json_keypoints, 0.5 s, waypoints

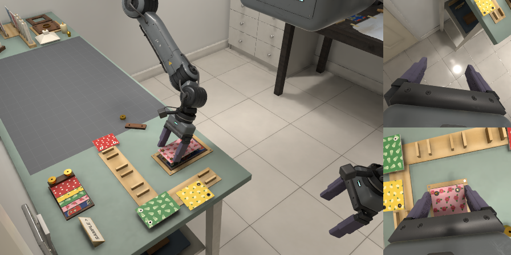R 316 -177 48, 52 0 -85, 1 -100 1, 81. L 199 347 173, 36 -32 -88, -69 -73 -1, 94. Base. Camera 730 524 830, -45 -62 -64, -80 60 -2
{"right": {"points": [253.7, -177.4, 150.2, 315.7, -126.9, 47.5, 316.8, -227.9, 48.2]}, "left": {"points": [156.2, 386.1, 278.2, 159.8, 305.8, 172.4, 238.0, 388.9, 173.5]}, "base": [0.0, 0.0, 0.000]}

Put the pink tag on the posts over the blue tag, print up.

{"right": {"points": [253.1, -177.1, 130.6, 315.1, -130.6, 27.9, 316.1, -223.6, 28.5]}, "left": {"points": [156.1, 386.5, 278.4, 159.7, 306.2, 172.7, 237.8, 389.2, 173.7]}, "base": [0.0, -0.1, 0.000]}
